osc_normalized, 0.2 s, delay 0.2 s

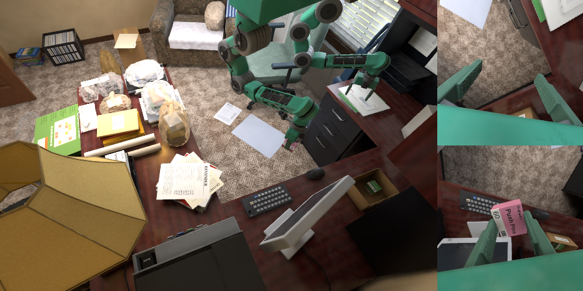R 339 -220 317, 0 0 -100, -30 96 0, 48. L 277 426 236, 0 0 -100, 87 49 0, 104. Base. Camera 669 -864 1240, -46 32 -83, 56 83 1

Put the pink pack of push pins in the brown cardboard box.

[0.000, 0.000, 0.000, 0.000, 0.000, 0.000, 0.26, 0.000, 0.000, 0.000, 0.000, 0.000, 0.000, -1.00, 0.000, 0.000, 0.205]
